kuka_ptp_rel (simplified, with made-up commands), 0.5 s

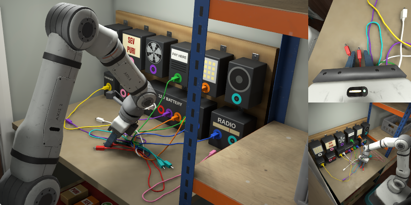R joints -9 18 121 35 56 -129, 439 169 15, -21 45 -87, 91 42 -1, 25. Torso joints 341. Camera -288 -744 667, 65 64 -40, 71 -70 4

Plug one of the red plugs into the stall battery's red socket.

PTP_REL {A1 0.01, A2 -0.04, A3 -0.01, A4 0.04, A5 0.08, A6 0.00}
GRIP(0.4)
